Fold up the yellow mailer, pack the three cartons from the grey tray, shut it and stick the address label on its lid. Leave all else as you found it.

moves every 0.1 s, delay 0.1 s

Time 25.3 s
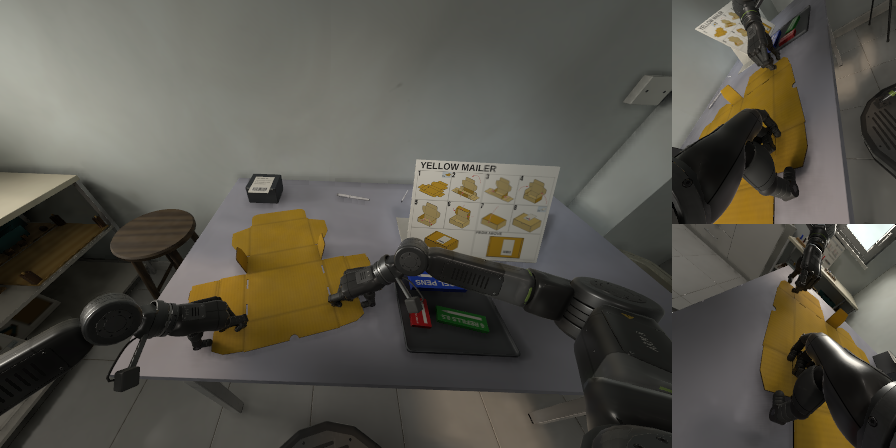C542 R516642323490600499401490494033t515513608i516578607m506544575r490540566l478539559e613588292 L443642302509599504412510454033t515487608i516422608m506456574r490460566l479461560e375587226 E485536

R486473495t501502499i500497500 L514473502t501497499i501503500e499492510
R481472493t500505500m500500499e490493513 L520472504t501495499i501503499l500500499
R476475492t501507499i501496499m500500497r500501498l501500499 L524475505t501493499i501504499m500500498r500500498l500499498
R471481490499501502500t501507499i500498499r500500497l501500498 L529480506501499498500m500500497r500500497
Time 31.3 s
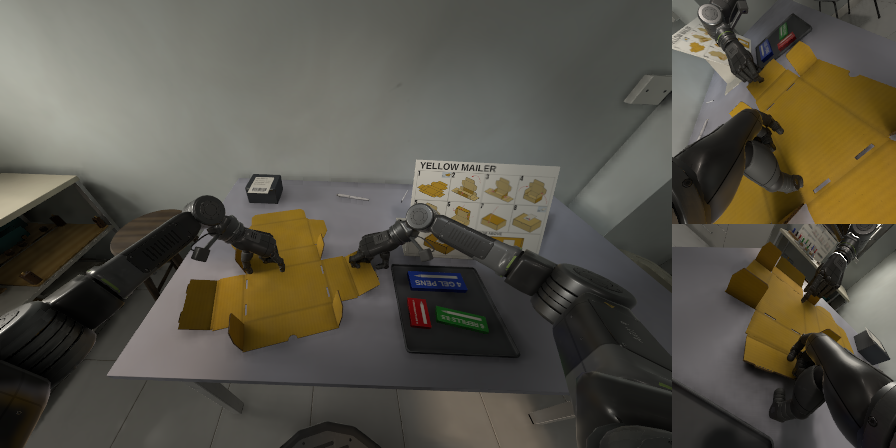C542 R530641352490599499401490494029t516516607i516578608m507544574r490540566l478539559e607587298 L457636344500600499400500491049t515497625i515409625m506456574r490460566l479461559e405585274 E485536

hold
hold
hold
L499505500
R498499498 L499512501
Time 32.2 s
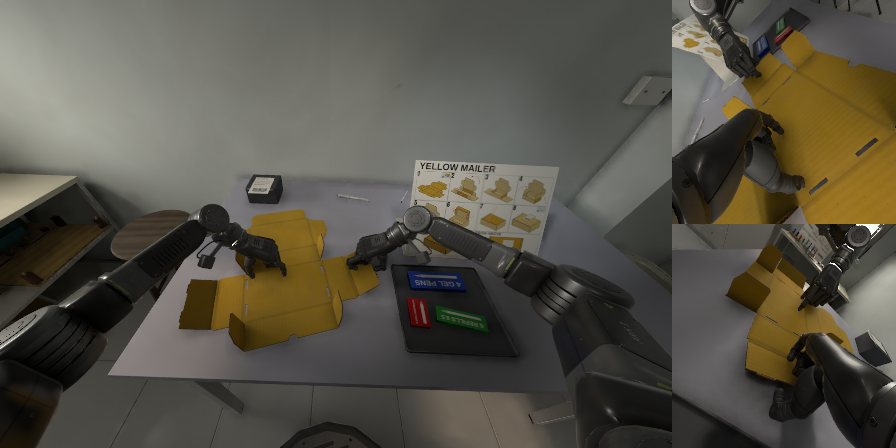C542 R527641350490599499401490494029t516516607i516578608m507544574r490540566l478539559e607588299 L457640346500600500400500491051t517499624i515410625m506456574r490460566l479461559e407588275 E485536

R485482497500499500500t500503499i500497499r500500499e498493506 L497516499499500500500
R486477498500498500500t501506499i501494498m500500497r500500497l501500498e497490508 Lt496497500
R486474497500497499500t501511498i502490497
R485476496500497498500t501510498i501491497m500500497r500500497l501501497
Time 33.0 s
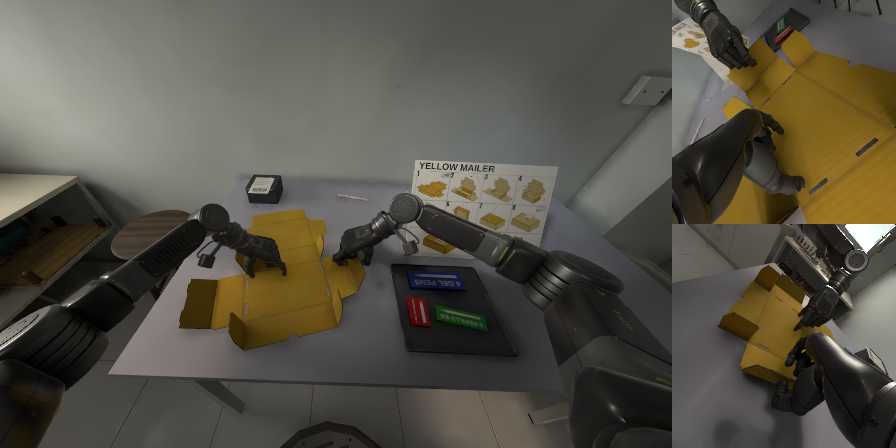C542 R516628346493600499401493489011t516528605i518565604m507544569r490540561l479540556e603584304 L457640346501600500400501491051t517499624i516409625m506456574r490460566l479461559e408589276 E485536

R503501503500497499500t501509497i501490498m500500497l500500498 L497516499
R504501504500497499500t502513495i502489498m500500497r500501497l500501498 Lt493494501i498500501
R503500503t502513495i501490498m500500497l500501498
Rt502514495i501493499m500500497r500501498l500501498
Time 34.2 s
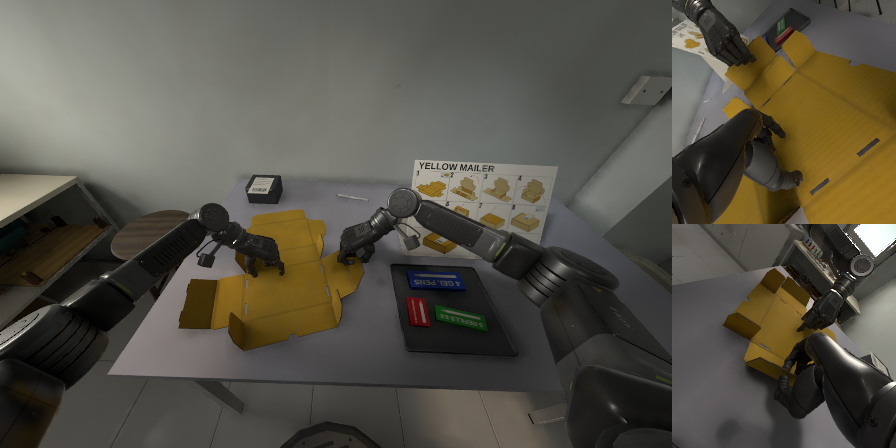C542 R517628346495600499402495483000t517536605i520551603m506548566r490543556l478542551e601583305 L457640347501600501400501491040t517491625i515417626m506456570r490460562l479461557e407588276 E485536

R482492498500501498500i501497498 Lt499498500i500501500m500500497r500500497
R468484494500500496500 Lt499500500i500498500m500500497l500499498
R459481491501500493500m500498499 Lt499501500i500497500r499499499l500499499
R458485491501500490500t502514492i500499500m500498499 Lt499501500i500495500m500499500r499498500l499499500
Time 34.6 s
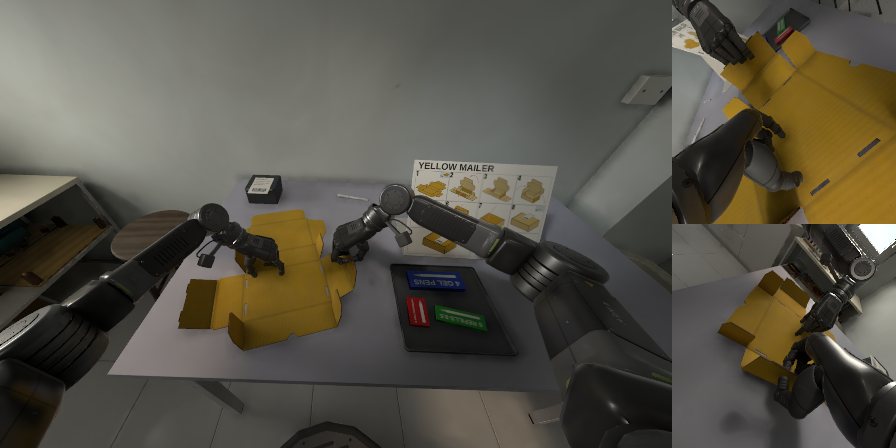C542 R511623345499600500401499483000t517534606i521549602m506549567r490543556l478542551e598582307 L457640347501600501400501491040t517492624i515417626m506456567r491460559l479460554e407589276 E485536

R469493494m500498499 Lt499502500m500500502r499499502l500500502
R482501498499501497500m500498499 Lt499503500i500494500m500500503
Lm500501503r500500503l501500503
Lm500500503l500500502
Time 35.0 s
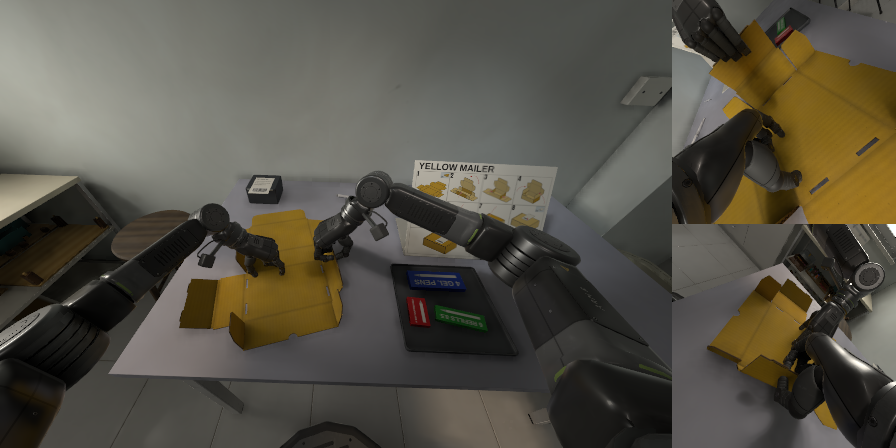C542 R503618343508600502402508483001t517534606i521549602m506550568r490543556l478542551e590579314 L457640347501600501400501491040t516491624i515416625m506456569r490459561l479460555e408589276 E485536

Rm500498500 Lt499505500i500495500r500500502
R490508500499501499500 Li500494500m500500502l500501501
R477506496499501496500e481497509 Lm500500502r500500501
R466506493499500495500 Lr500500501l501500501
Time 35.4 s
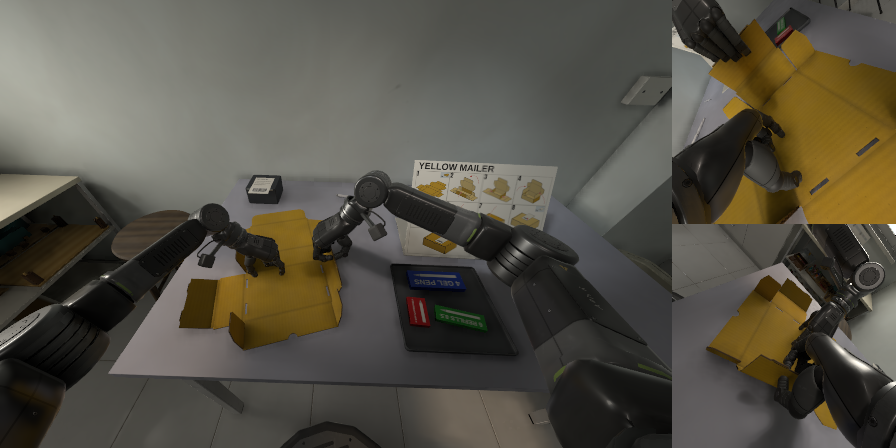C542 R502618342509600503402509484001t517534606i521550602m506551568r490543556l478542551e589579314 L457640347501600501400501491040t516491624i515416625m506456571r490459563l478461557e407589276 E485536

R462509493499500495500
R468511494i500498499 Lr500500501
R477509496t502514493i500495498 Ll500500501
R494503501t501507497i500497499m500499500
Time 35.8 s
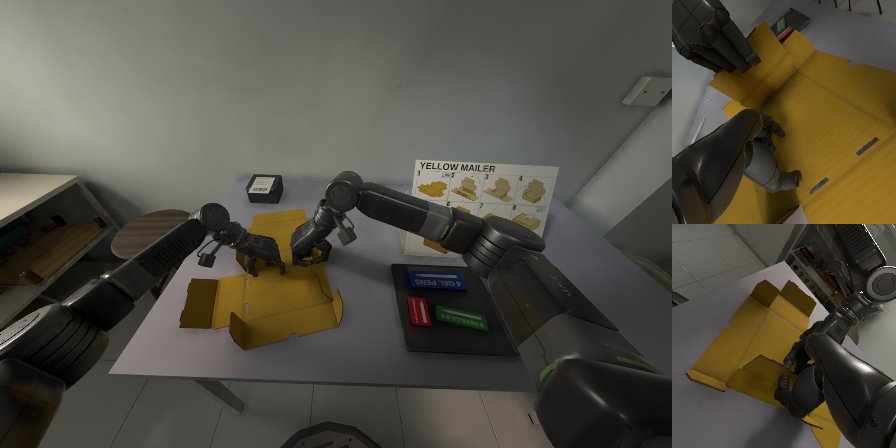C542 R490619338515599503403515483000t517536605i520551603m506550568r490543555l478542551e579577318 L458640347501600501400501491040t517491624i515416625m506456573r490459564l479460558e408588276 E485536

R514496506499501502500t500500499i500500499m500501500
R534494511499501504500t500499499
R547497515498501506500t500498500i501501500
R551503515498501508500t500498500i501502500 L497505497
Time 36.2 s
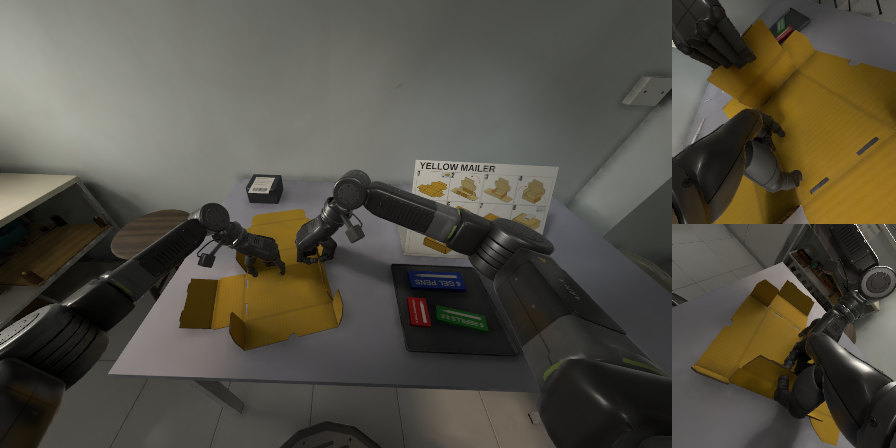C542 R496618340511599503402512484001t517535605i520551603m506551568r490543555l478542551e582578317 L457640347501600501400501491040t517491624i515416625m506456573r490459565l479461559e408588276 E485536

R547508513498500509500t500497501i500504501m500499500e542505479 L497485497e492490499
R533497509498500508500t500494500i499508501m500498501r500499502l500499501 L492468494500498500500t499498500i500501501
R517471504t499490502i497514503m500497502r500499504l500499503 L485457489501494498500t500484499i501515500m500500498r500500498l500500498
R494462502500497502500t500496500i498509503m500497502l501498505 L472464478501490497500t502474497i502526498m500500497r500500497
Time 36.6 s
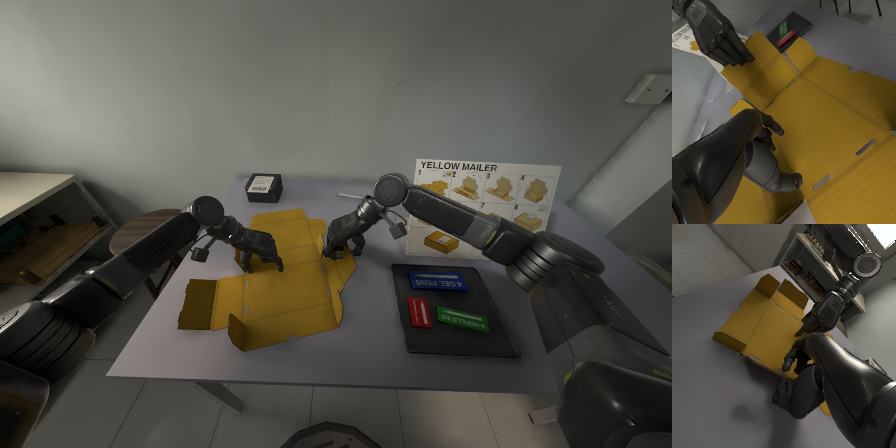C543 R511618344501600500401501484009t517530606i520557604m506550568r490542556l478542551e597579308 L456633344500600500401500490043t515492624i515413626m506456573r490459565l479461559e405585273 E485536

R468476505500492500500t500493501i498511503m500497502r500499507l501499503 L460475471501485496500t500504496i500498492m500500502r500501502l500500501
R448499510499487499500t498490501i498512501m500497502r500499505l501498503 L453484467501483495500t500508491i500494484
R441508514500485499500t497486508i497516507m500498503r500500504l501498503 L451488467501482494500t500506486i500492487r500500503e456497446
R445512514500486500500t498485514i498518515m500498503r500500502 L452492468501483495500t500493496i500503500m500500499r500499499l501500499e462495446
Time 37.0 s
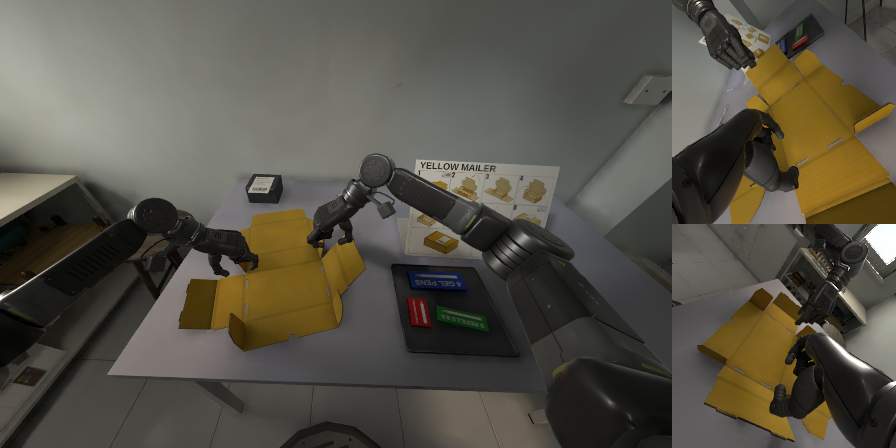C542 R499611347500600499404500473025t516519607i517573607m506546571r490541563l479539556e588577314 L442624334505600503404506471033t516487618i516422614m506456574r490460566l478461559e390583260 E485536

R452517511501487500500t500486515i499513516r500500502l500500502 L453498470500485496500t499503497i499499498m500500501r500499500l501500500e470495450
R465527507501490500500t502492510i500506510m500499501 L455510475500490497500t500501495i500499497m500500501e480499459
R478539505501494500500t501496504i500503504m500499501l500500501 L455522482i500498493m500500501r500500501
R491550503t502500501l500500501 L462535488i500500496
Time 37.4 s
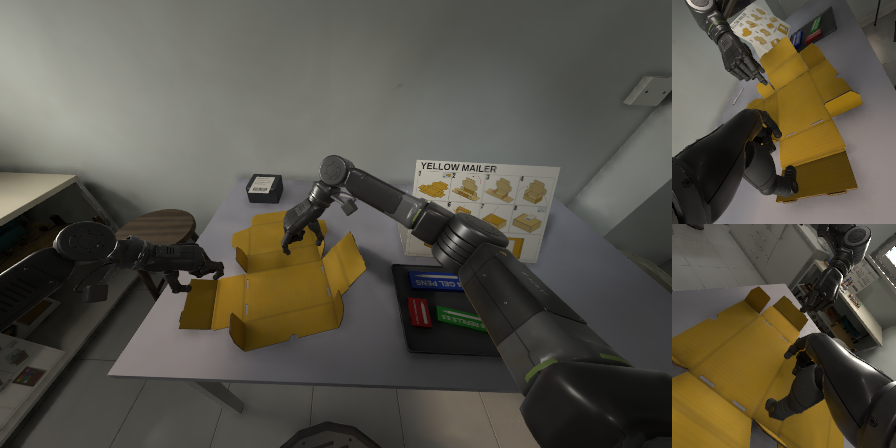C542 R483619351501600499409501458048t516503624i515589624m506544574r490541565l479539558e566578319 L425625324510599505411511455030t516485610i516422610m506456574r490459566l479461559e378582241 E485536

R497557501t501499501e491524494 L474545492t500500498
R501548499e496520494 L486541495
R502528499t498499500 L495524498
L499507499
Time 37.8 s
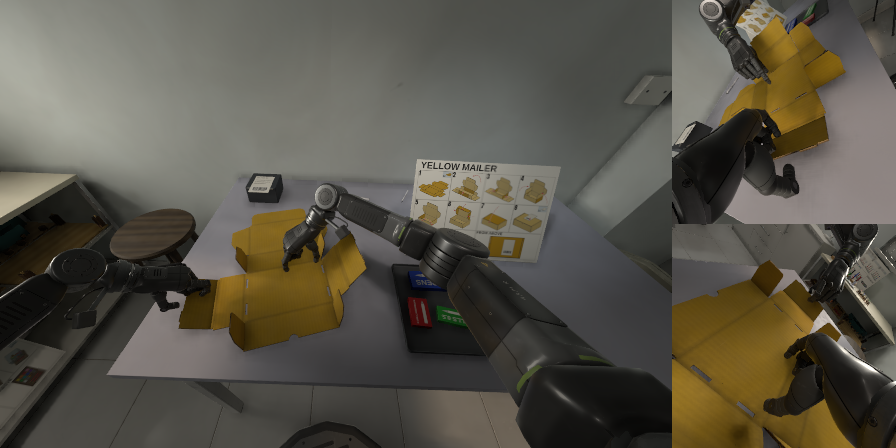C542 R481637351501600499410500457050t517502625i515591625m506543575r490541566l479539559e561585317 L415639321510599504411511455029t516484607i516422608m506456574r490459566l479461559e377586235 E485536

R501499499
hold
hold
hold
R502500500 L502499500
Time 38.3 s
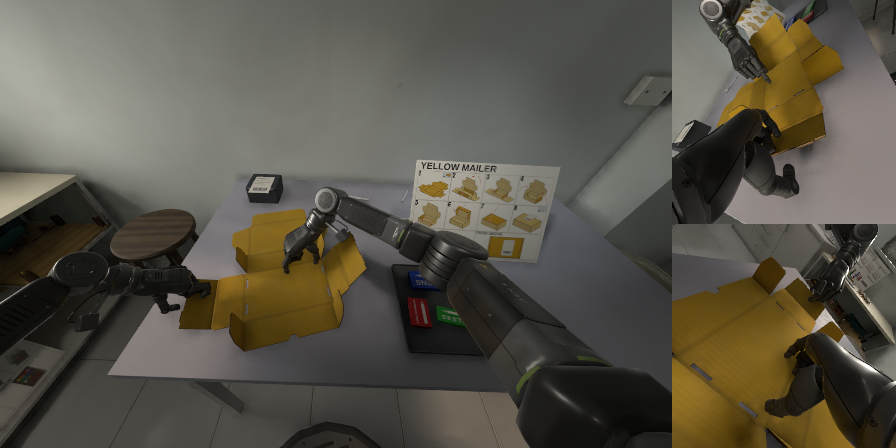C542 R481638351501600500410500457049t515503624i515591625m506543575r490541566l479539559e561587317 L415640321510599505411511455030t516484607i516422608m506456574r490459566l479461559e378587235 E485536

hold
hold
hold
R501506500 L501499500
R500512500 L503499499
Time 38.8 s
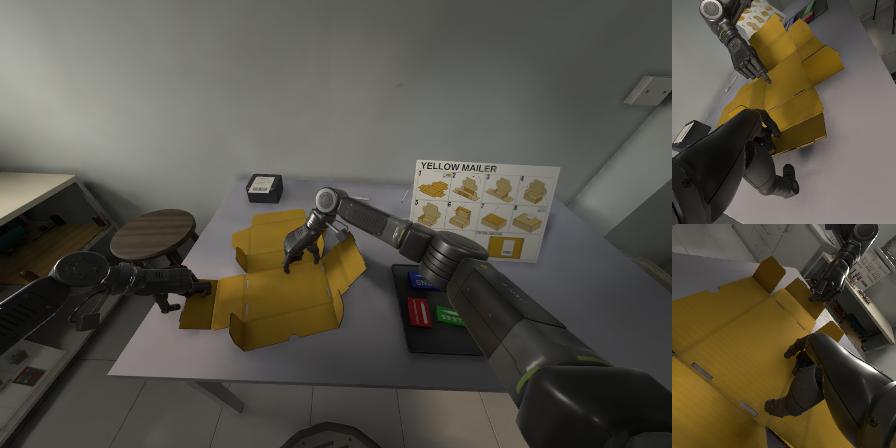C542 R481638352501600500410500457049t515503624i515591625m506543575r490541566l479539559e561587317 L415640321510599505411511455030t516484607i516422608m506456574r490459566l479461559e378587235 E485536

R500517500500499500500 L512501496500499500500
R501518499 L521503493
R502519499 L522500495
Rt499502500i499502500 L518493501
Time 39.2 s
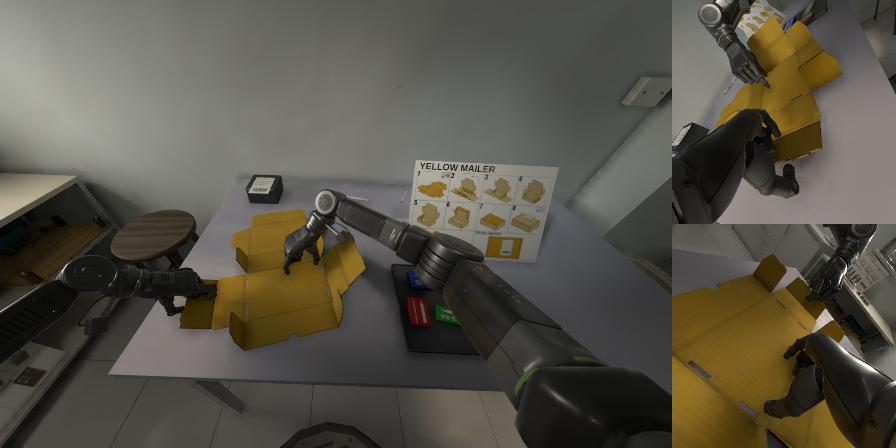C542 R480640353499600500410499457050t516501624i516588625m506543575r490541566l479539559e559588317 L419641321510599505412511454030t516484607i516422608m506456574r490459566l479461559e377588236 E485536

Rt499503500i499503500 L514482504500501500500t500497499i500503499m500500499r500500499
R503519500t499504500i499504500 L514476505500502500500t500493499i501506498m500500497r500500497l500500498
Rt499505501 L514474504499502501500t501489498i502511497
Ri499505501 L515476504499503502500t501489498m500500497r500500497l501500497
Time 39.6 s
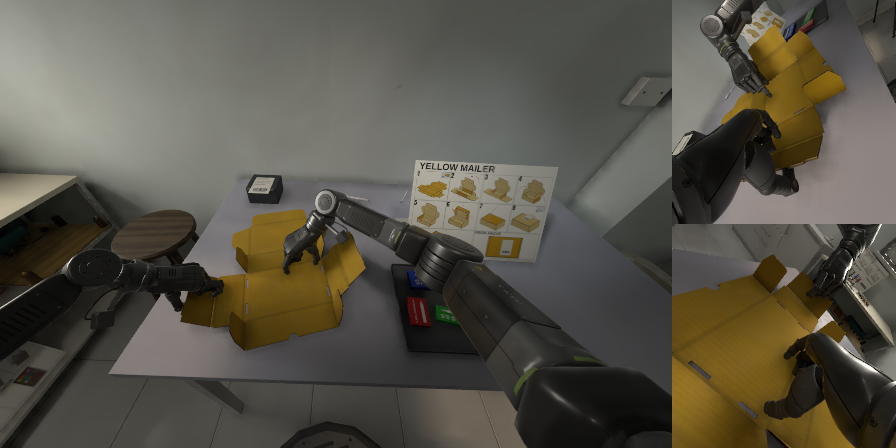C542 R480640353499600500410499456050t516501624i515589625m506543575r490541566l479539559e559588317 L425635321510599505411511456024t516480606i517426606m506456572r490460564l479461558e377587237 E485536

L516480505499504502500t501490498i501508498m500500497r500500497
Rt498505501 L517483505499505502500t500495499i500503499m500500497r500500497l501499498e503492514
Rt498505500i499506499 L510491504499504502500t500496499i500502500m500500497r500500497l500500498
L501496502499503502500t500496499i500502500m500500497r500500497l500500498
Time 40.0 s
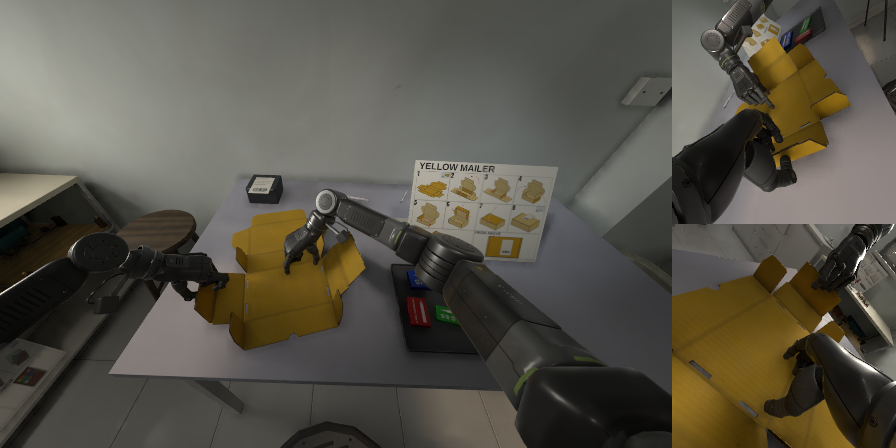C542 R480640353499600500410499456049t516502624i515589626m506543575r490541566l479539559e558588317 L430628322507600503409508460010t517471605i518435604m506456569r490460561l479460555e378584242 E485536

Rt500509500i500498500m500500498r500500499 L495501501499503502500t501492497i501509498m500500497l500500498
Rt500515500i500490500m500500497r500500497l501500497 L494501501t502487495i502511497m500500497r500499497l500499498
Rt500512501i500492501m500500497 L496501502t502486495i501510498m500500497l500499498
Rt500510501i500495500m500500497r500500497 L498500502t502486495i501507499m500500497
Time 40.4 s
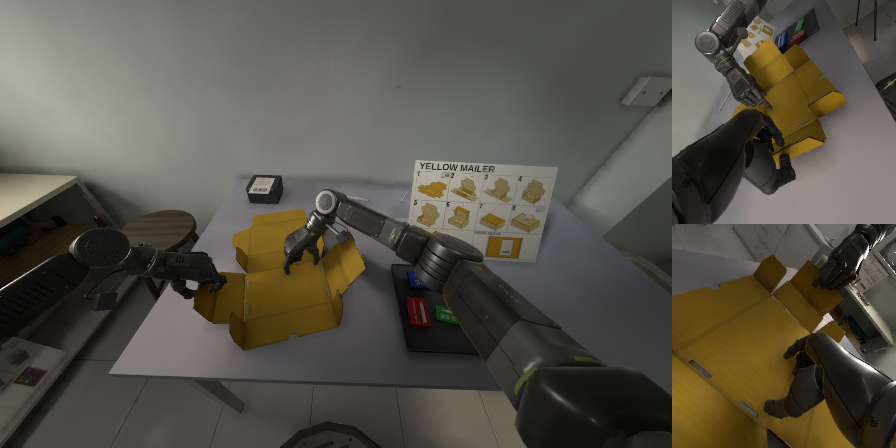C542 R480640353499600500410499456050t516501624i516589626m506544572r490541564l479539558e558588317 L429628322505600502407506463003t517468604i519444602m506455566r490459558l479460553e378583243 E485536

Rt500508501i500497500m500500497r500500497l501500497 Lt502486495i501505500m500500497r499499499l500499499
Rt500506501i500499500m500500497l500501498 Lt502487496i500503501m500500497r499499498l500499499
Ri499500500m500500497r499501498 Lm500500498l500499499
Rt499505500i499501500m500500499r499501500l500501501 Lt502487494i500502499r500499499
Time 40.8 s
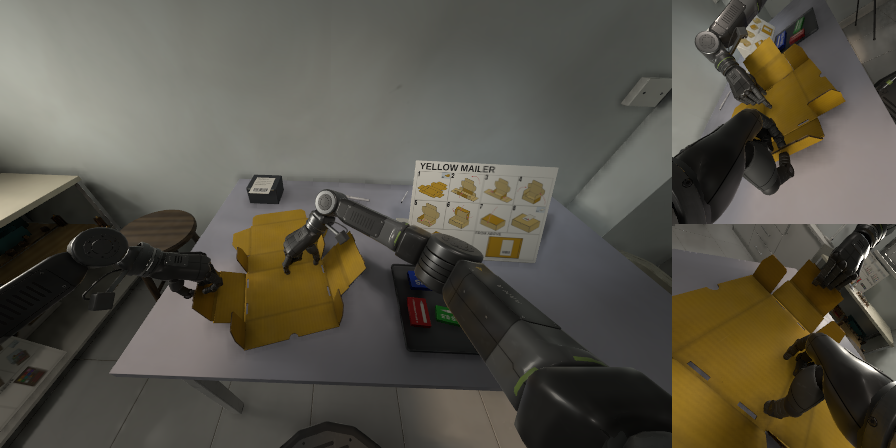C542 R480640353499600500410499456050t516500624i516587625m506544569r491541561l479539554e559588318 L428628322505600502407505463000t517465605i520450603m506453565r490458556l478458551e378583243 E485536

Ri499502500m500500501r500500501 Lr500498500
Rt499507501i499500501 Lt502483491i501507497m500502499
Rt500506501i500501501r500500501 Lr500499500
Rt500505501m500500501l500500501
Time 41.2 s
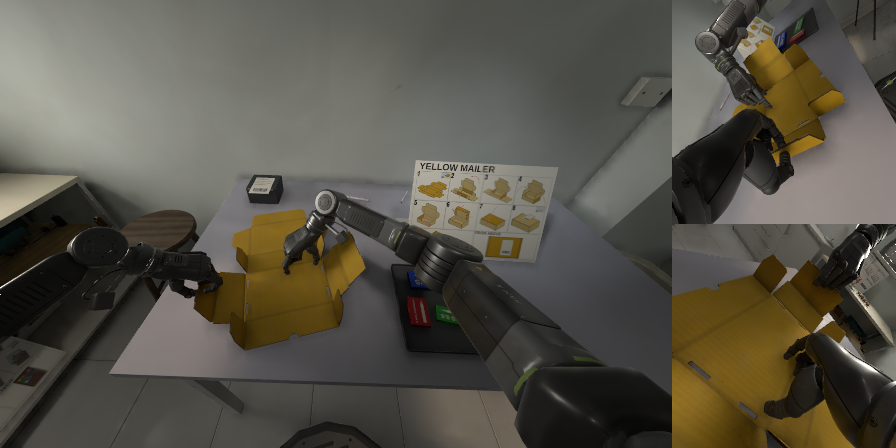C542 R480640353499600500410499456050t516501624i515588625m506544569r490541561l479540556e558588318 L428627322505600502407506463000t518464606i520449604m506453563r490457556l478458551e378583243 E485536

Ri500502500m500500501r500500501 L501501502499500500500i501508495
Rt499503500m500500502r500500501l500500501 L503499503
Rr500500502l500500501 L515492506499500502500m500501500
Rm500500502 L528484510498500504500
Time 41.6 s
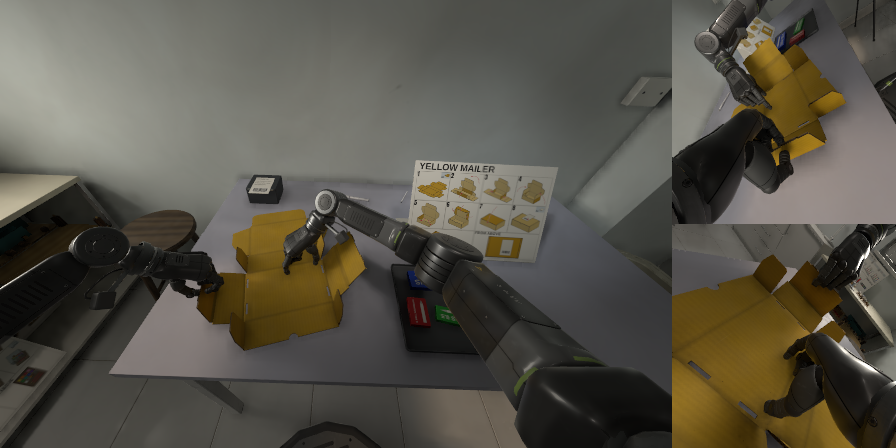C542 R480640353499600500410499456050t516501624i516588625m506543571r490541563l479540556e558588318 L429627322505600502407505464000t517463606i520449605m506454563r490457556l478458551e378583243 E485536

Ri499502500l500499501 L538480513497500508500
Rr500499501 L541482514496500510500
Rm500500501l501500501 L541488514496500511500
Ri500503500 L539494513496500510500i502510492
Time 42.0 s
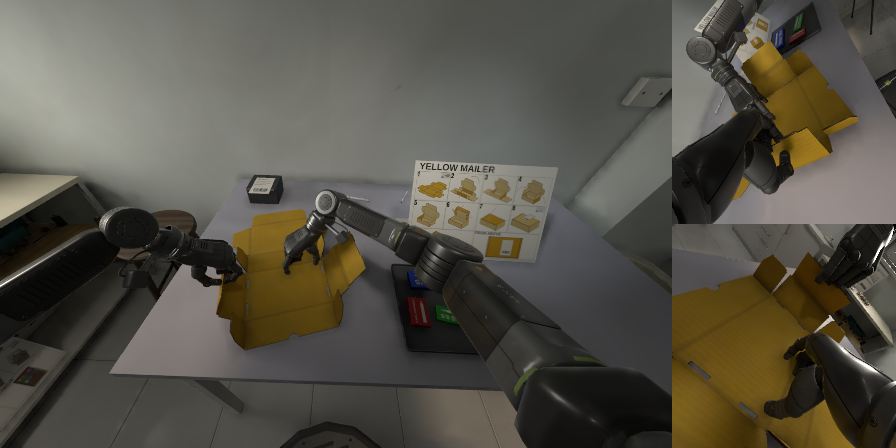C542 R480640353499600500410499456050t515501624i515588625m506543572r490540564l478539558e558588318 L441620326495600498407495464000t517464606i519448606m506454563r490457556l478458551e382581253 E485536

L534500512496500508500e521492531
L528504510496499506500
L520507508497499504500
L512507506t501487494i501508494
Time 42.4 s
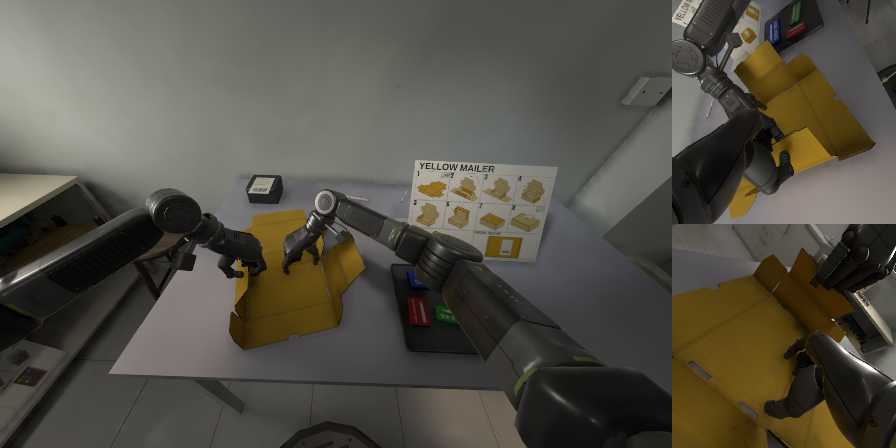C542 R480640353499600500410499457050t515501624i515589625m506543573r490540565l479540558e558588318 L453618329484599494408483464000t517464606i520448606m506454563r490457556l478458551e390577265 E485536

L494503501500500498500t500496498i500503498m500500501
L475499496501500495500t500501500i500499500
L457498491502500491500t500502500i500499500
L451500490503500490500t500502500i500498500
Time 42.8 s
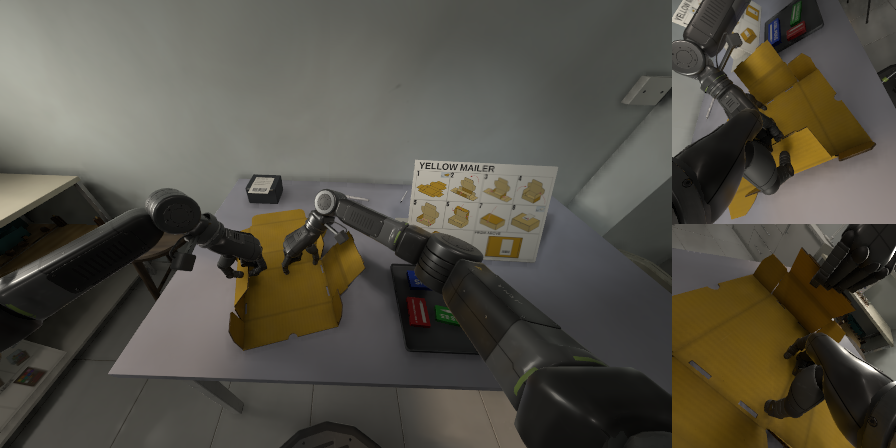C542 R480640353499600500410499457050t516502624i516589625m506543573r490540565l479540558e558588317 L450618328486599495408485464000t517465606i520447607m506454563r490457556l478458551e390577265 E485536

L454505490503500489500t500503501i500497500
L463505491503500490500t500503500
L477485495t500507500i499490500m500501503r500501502l500501501
L489464499t499512500i498485501m500501505r500502506l501502505e493484495
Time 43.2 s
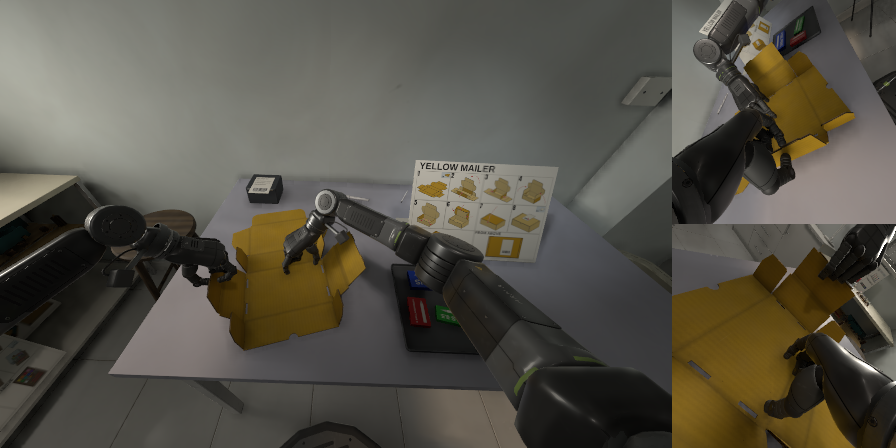C542 R480640353499600500410499457050t516501624i516589625m506543573r490540565l479540558e559588317 L435619324499600500407499464005t517469606i520444607m506454564r490457556l478458551e381580251 E485536

L498465502500500500500t499511501i497485501m500500506r500501504l500502504
L501484501m500500505r500502506l501502504
L501498501t500501500m500501505r500501505l500501504
hold
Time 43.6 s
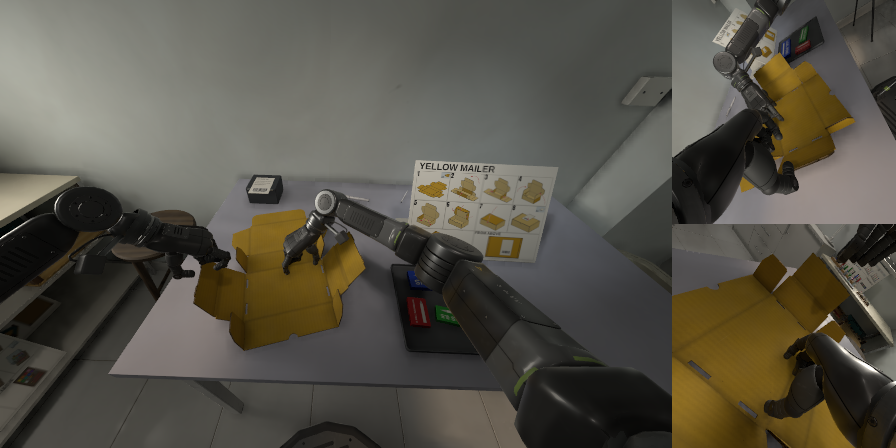C542 R480640353499600500410499457050t516501624i516589625m506543573r490540565l479540558e558588317 L434609323500600500407500464024t516480607i517428608m506455570r490459562l478461556e379575250 E485536

Lt500499499i500499500m500502503l500500503
Lr500500501
L500501502
L499502503
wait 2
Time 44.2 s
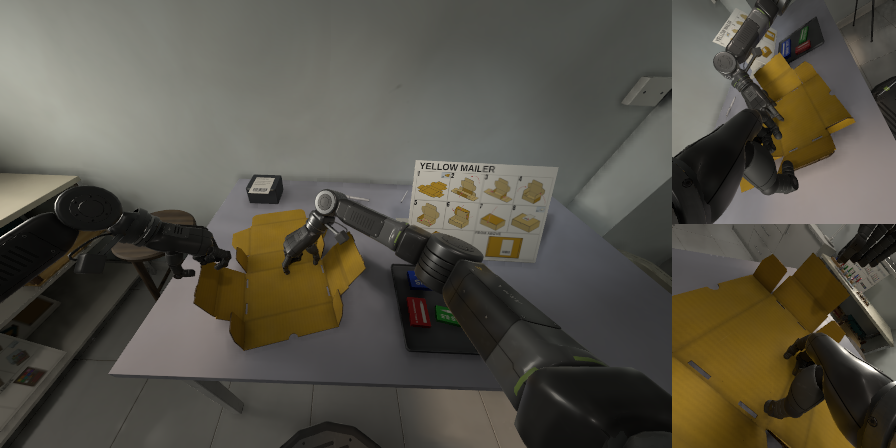C542 R480640353499600500410499457050t516501624i516589625m506543573r490540565l479540558e558588317 L434609324500600500407500464022t516479606i517427608m506457574r490459566l478461559e379575250 E485536

hold
L506494498501492499500t500502500i500499500
L511488494501484498500t499505501i499496500
L514484491501479497500
